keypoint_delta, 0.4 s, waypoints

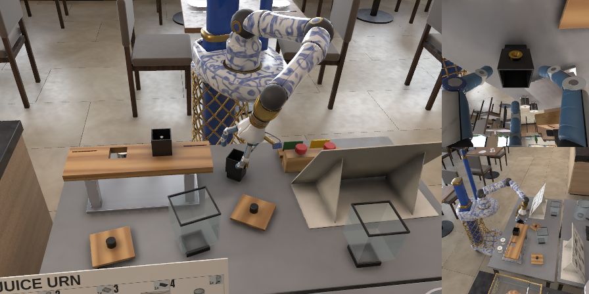R 81 787 977, -33 93 17, -80 -18 -57, 88, tips 0 -52 147, 45 26 147, -45 26 146. Base. Camera 891, 2 62 79, 100 -3 0

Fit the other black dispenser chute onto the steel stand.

R500536501501502501494498496t500500500i500500500m500500500
